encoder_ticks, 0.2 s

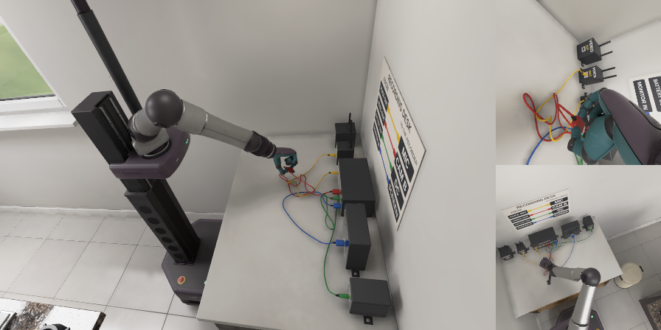R joints 37 59 44 108 32 -17 -115, 596 27 110, 32 -27 -91, 64 77 -1, 7, tips 18 31 107, 19 61 108, 7 45 63, -10 42 56, -22 41 51. Torso joints 808. Base. Camera 694 -759 911, -24 70 -68, 97 16 -18
2468,2719,2553,3273,2413,1859,738,7,18,31,107,19,61,108,7,45,63,-10,42,56,-22,41,51,808,0,0,2048

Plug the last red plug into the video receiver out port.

2433,2742,2547,3231,2360,1960,693,0,20,49,97,22,42,96,7,45,63,-11,42,56,-21,41,52,808,0,0,2048
